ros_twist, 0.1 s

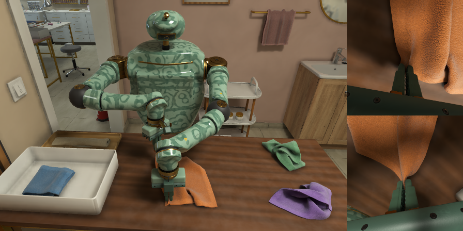R 407 -14 82, 0 0 -100, 77 -64 0, 4. L 610 49 21, 0 0 -100, -10 100 0, 4. Base. Camera 1153 99 686, -86 -5 -51, -6 100 0

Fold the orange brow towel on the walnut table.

right_twist: {linear: {x: 0.023, y: -0.057, z: 0.043}, angular: {x: 0.00, y: -0.16, z: 0.28}}
right_gripper: {position: 0.001}
left_twist: {linear: {x: 0.002, y: 0.038, z: 0.110}, angular: {x: -0.02, y: -0.08, z: 0.57}}
left_gripper: {position: 0.002}
cmd_vel: {linear: {x: 0.000, y: 0.000}, angular: {z: 0.00}}
